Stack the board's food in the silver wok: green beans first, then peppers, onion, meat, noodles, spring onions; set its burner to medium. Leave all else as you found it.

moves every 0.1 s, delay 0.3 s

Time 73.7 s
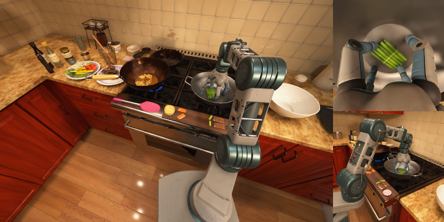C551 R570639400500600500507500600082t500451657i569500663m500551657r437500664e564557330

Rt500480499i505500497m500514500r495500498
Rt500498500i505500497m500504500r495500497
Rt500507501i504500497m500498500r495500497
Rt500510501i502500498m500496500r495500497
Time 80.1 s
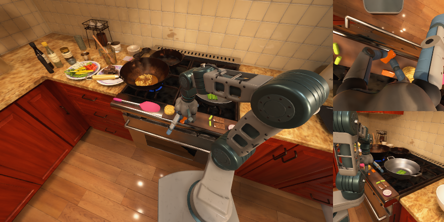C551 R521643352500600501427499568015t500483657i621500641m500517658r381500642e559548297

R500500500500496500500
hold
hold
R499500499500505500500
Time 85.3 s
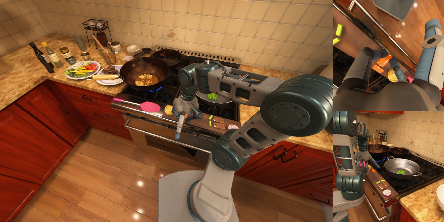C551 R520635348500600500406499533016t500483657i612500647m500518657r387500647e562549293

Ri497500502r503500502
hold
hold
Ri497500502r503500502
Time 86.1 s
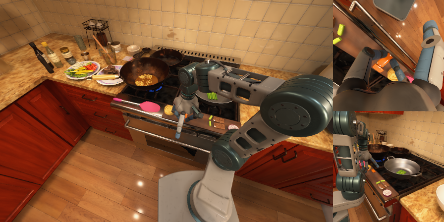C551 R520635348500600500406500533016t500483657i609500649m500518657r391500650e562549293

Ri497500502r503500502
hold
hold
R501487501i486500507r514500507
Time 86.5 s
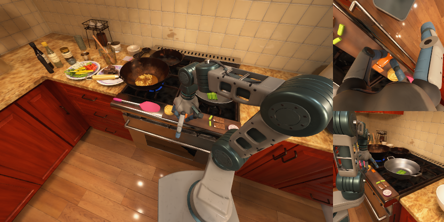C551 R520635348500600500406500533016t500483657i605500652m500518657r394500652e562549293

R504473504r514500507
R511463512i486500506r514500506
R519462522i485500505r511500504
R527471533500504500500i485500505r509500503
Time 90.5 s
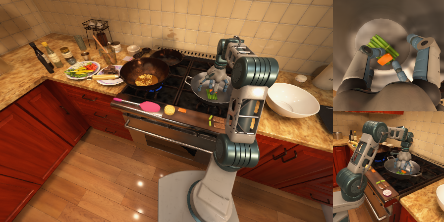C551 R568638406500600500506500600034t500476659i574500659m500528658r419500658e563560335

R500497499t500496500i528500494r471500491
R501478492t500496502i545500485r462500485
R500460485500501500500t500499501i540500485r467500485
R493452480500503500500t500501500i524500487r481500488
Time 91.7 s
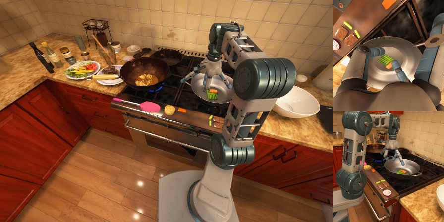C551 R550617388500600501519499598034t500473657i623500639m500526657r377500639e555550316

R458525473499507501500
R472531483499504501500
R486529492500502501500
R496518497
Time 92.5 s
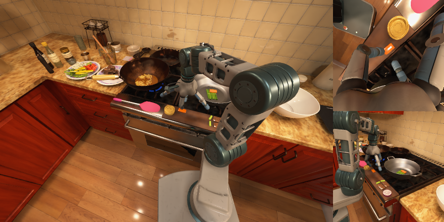C551 R521630370500600500536500593034t500473657i624500638m500526657r376500638e549548305

R500517500500501500500
R500523499
R500524499500501500500
R499520499500501500500
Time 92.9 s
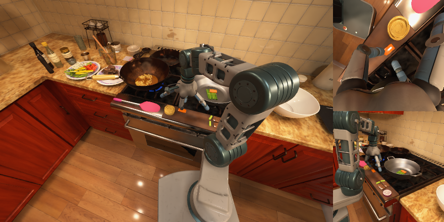C551 R521633370500600500536500593034t500473657i624500638m500526657r376500638e549548305

R499514500
R500507500
hold
hold
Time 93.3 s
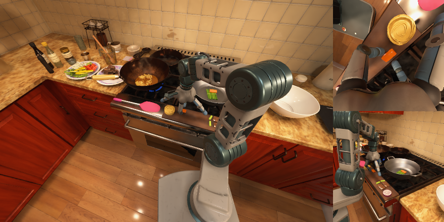C551 R521642369500600500537500593034t500473657i624500638m500526657r376500638e548549308

hold
Rt500505500m500495500
R500499500
Rt500505500m500495500
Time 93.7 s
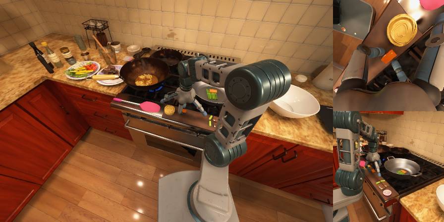C551 R521643369500600500537500593034t500473657i624500638m500526657r376500638e548549309

Rt500505500m500500499
Rt500505500m500501500
Rt500505500m500501500
Rt500505500
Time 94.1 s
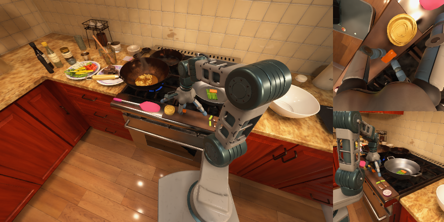C551 R521643369500600500537500593026t500478658i624500638m500523658r376500638e548549308

Rt500505500
Rt500505500
Rt500505500
Rt500505500
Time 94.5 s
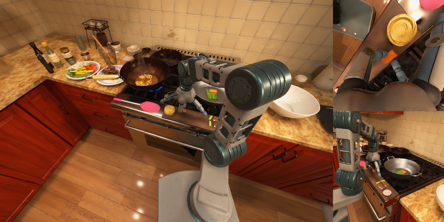C551 R521643369500600500537500593020t500485658i624500638m500524658r376500638e548549308

hold
R499500497t500501499i498500502m500496499r502500502
R498500492500499500500i497500503r503500503
R496500488i497500503r504500503
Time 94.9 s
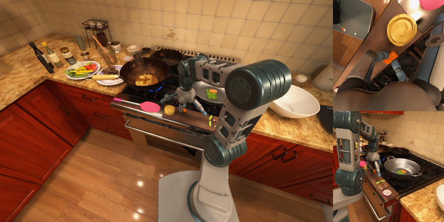C551 R521642369500600500537500593015t500490658i624500638m500524658r376500638e548549308

R495501485500499500500i497500503r503500503
R495500486500499500500i497500502
R496500487m500498499r502500501
R497500491499499500500r501500500
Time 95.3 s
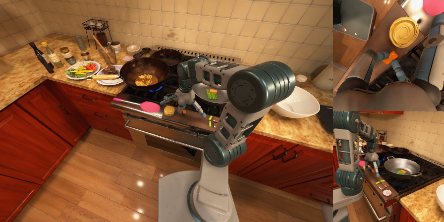C551 R520642366500600500537500593015t500490658i622500640m500523658r379500641e548548306

hold
hold
R500500500i500500501r500500501
hold
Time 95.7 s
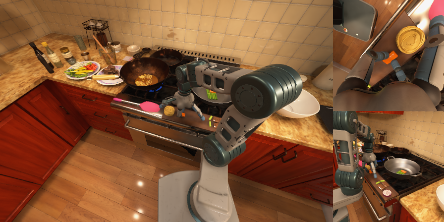C551 R518643361500600500535500594015t500489658i619500642m500523658r381500642e549548303

R500500498
R498500494
R496500489500499500500i502500498r498500498
R495500486
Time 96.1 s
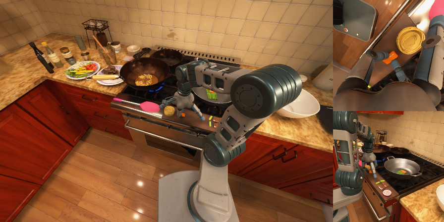C551 R518643361500600500535500594015t500489658i619500643m500523658r381500643e549548303

R495501486500498500500
R496500487500493500500
R497500489500490500500
R498500493
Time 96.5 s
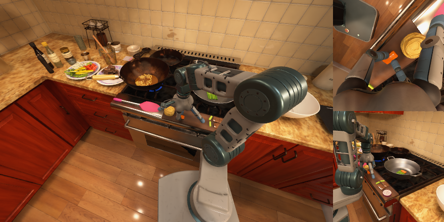C551 R516643356500600500534500594015t500489658i620500642m500523658r380500642e550548300

hold
R500500500
hold
hold
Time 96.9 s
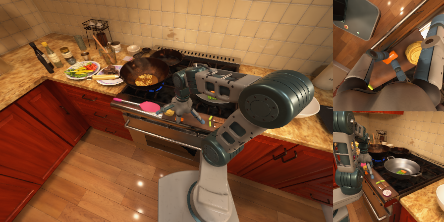C551 R515643353500600501525499597015t500490658i621500641m500523658r379500641e552549298

R500500500500488500500
R501500499500470500500
R502500498500455500500
R502500499500447500500
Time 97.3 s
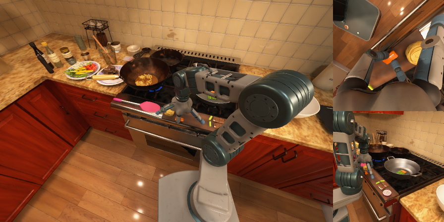C551 R515643353500600500523500597015t500490658i621500641m500523658r379500641e552549298

R502500500500444500500
R502500501500443500500
R502500501500447500500
R501500501500452500500
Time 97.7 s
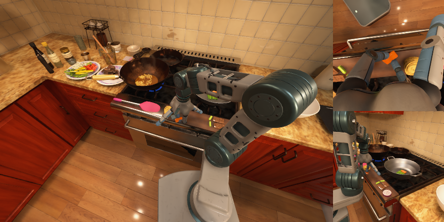C551 R516643352500600500458500591015t500490658i621500641m500523658r379500641e554548298

R500500501500466500500
R500500500501484500500
hold
hold
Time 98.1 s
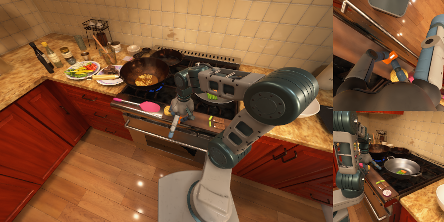C551 R516643353499600500411500545015t500490658i621500641m500523658r379500641e555548299

hold
hold
Rt500501500m500499500
Rt500499500m500501500
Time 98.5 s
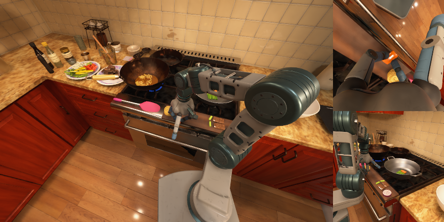C551 R517643353499600500405499532015t500490658i621500641m500523658r379500641e556548299

Rt500496500m500504500
Rt500493500m500506500
Rt500482500i502500498m500511500r498500498
Rm500505500
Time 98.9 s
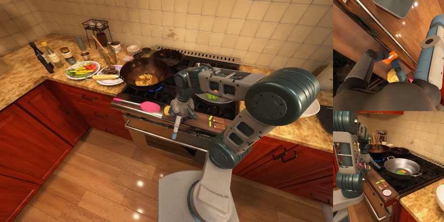C551 R517643353499600501405499533016t500489658i621500641m500524658r379500641e556548299

Rt500487500i503500497m500500499r497500498
Rt500495500m500497500
Rt500499500m500497500
R500500499t500501500r499500499
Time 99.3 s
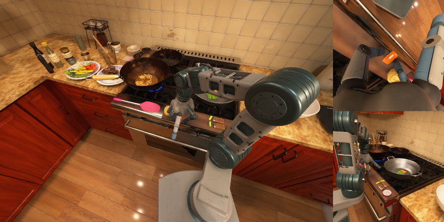C551 R517643353499600501405499533041t500472658i622500640m500532658r378500640e556548299

R499500496
R497501492500499500500t500501500
R496502492
R497503493
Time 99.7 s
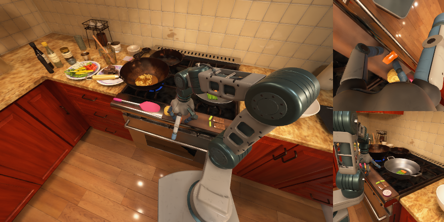C551 R517643352499600501405499533040t500470658i624500638m500529658r376500639e556548299

R499503496
R500503498
R500503499499500500500
hold
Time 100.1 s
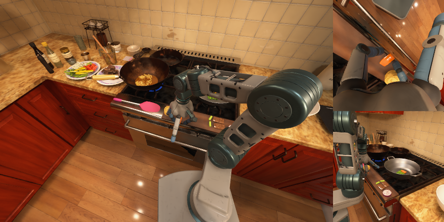C551 R515643349500600501405499532038t500471657i624500638m500529658r376500638e557548298

Rm500501500
Rt500500501m500499500
Rt500504500m500495500
hold
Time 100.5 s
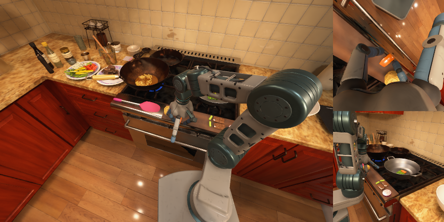C551 R515643349500600500405500532038t500472657i624500638m500528657r376500638e557548298

Rt500505500m500495500
Rt500504500m500495500
Rt500504500m500495500
Rt500504500m500495500
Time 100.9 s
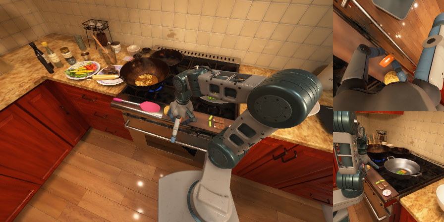C551 R515643349500600500405500532031t500475657i624500638m500525657r376500638e557548298

Rt500504500m500495500
Rt500504500m500495500
Rt500504500m500495500
Rt500504500m500495500
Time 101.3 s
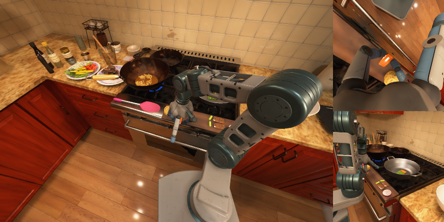C551 R515643349500600500405500532022t500479657i624500638m500520657r376500638e557548298

Rt500501500m500499499
Rt500502498i498500501m500496497r502500502
Ri496500503r504500503
Rt500503499i494500505m500494498r505500504
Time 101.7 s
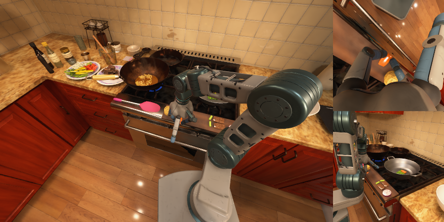C551 R515643349499600500405499532015t500483658i624500638m500517658r376500638e557548298

Ri495500505r505500504
Ri495500504r507500505
Ri494500505
R501502501i497500502r505500504
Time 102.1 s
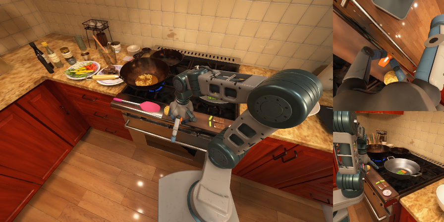C551 R515643349500600500405499532015t500483657i619500642m500516657r380500642e557548298

R501498500i497500502r503500503
R501494500i499500500
R500489500i498500501
R500486500r497500498
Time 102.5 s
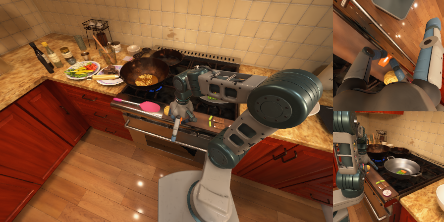C551 R515643349500600500405500532014t500483657i614500647m500516657r387500647e557548298

R500484500r495500496
R500484501
R500490500
hold
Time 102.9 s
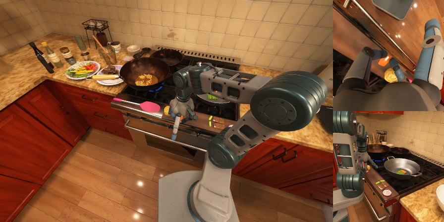C551 R515638349500600500405499532014t500483657i612500647m500516657r386500647e558549296

R500500500
hold
Rr499500499
Ri497500502r501500501
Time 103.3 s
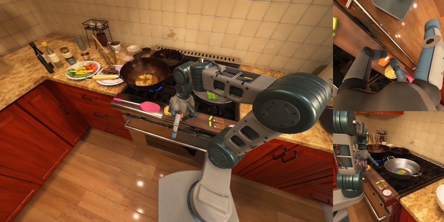C551 R515635349500600500405499532014t500483657i612500647m500516657r383500644e559549295

hold
Ri497500502r503500502
Ri497500502r503500502
Ri497500502r503500502
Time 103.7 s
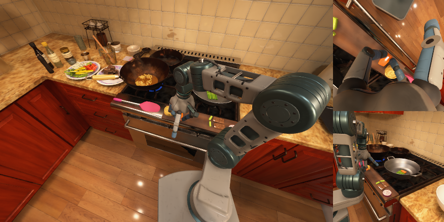C551 R515635349500600500405500532014t500483657i611500648m500516657r383500644e559549295

Ri497500502r503500502
Ri497500502r503500502
Ri497500502r503500502
Ri497500502r503500502
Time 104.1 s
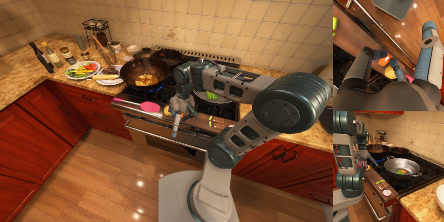C551 R515635349500600500405500532014t500483657i608500650m500516657r387500647e559549295

hold
hold
R501486501i486500507r514500508
R504472503
